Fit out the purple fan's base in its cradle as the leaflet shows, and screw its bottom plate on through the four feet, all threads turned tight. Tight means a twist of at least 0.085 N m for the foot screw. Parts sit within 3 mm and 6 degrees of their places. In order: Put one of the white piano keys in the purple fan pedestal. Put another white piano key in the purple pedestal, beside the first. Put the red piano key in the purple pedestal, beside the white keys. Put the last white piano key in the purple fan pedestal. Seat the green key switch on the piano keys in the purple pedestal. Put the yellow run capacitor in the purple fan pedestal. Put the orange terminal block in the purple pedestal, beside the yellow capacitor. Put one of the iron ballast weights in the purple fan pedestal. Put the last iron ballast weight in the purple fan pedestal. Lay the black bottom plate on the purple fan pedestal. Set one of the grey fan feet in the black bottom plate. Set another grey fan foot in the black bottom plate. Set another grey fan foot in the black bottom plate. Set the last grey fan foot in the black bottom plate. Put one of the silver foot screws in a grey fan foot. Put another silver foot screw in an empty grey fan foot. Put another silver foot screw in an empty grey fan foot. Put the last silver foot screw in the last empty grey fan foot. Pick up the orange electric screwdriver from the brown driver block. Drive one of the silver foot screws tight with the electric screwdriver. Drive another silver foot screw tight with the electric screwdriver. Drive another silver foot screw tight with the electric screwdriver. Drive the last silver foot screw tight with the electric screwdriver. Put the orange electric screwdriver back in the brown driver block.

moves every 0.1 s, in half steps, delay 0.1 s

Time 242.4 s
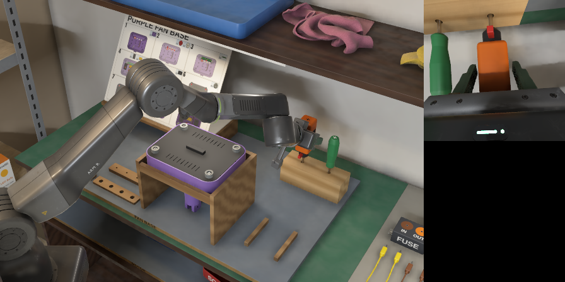C538 R565740570548556568418500558062e464654501

R496496496
R487486485
R477474470
R468462457
R464458451
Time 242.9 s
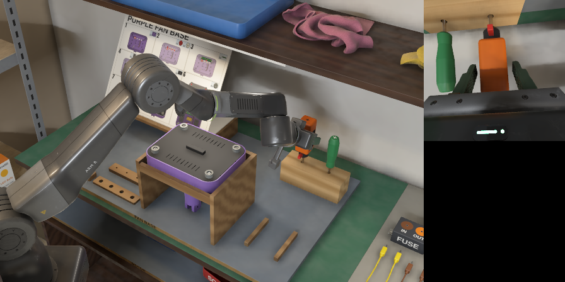C538 R562736565548556568418500558062e462650499

R462464450
R460476454502500500500
R452490457
R443500463
R447504469498498500500
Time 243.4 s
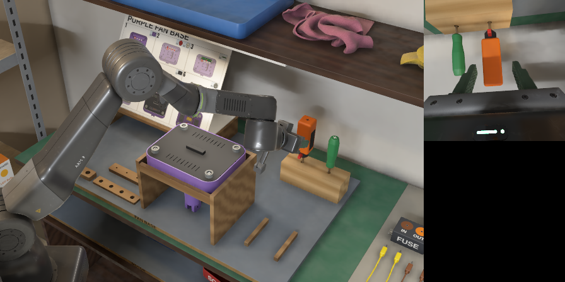C538 R551730553548555568419499558062e455637490

R456504478
R475502488
hold
hold
hold
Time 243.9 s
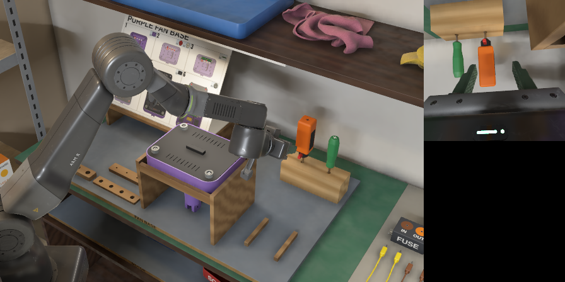C538 R544731549548556568418500557062e451632486

R496498500
hold
hold
hold
hold
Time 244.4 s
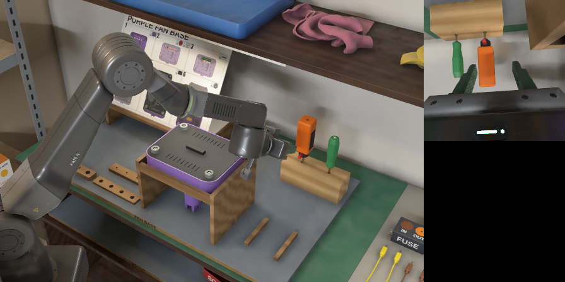C538 R543731549547556568418500557062e451632487

hold
hold
hold
hold
hold
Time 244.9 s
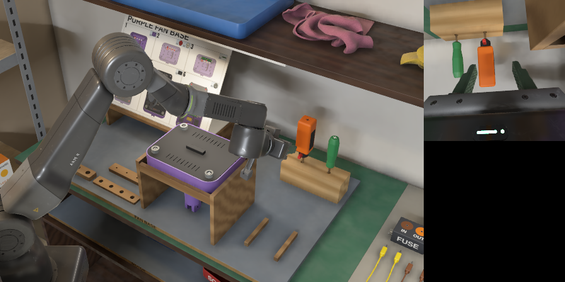C538 R543731549547556568418500557062e451632487

done
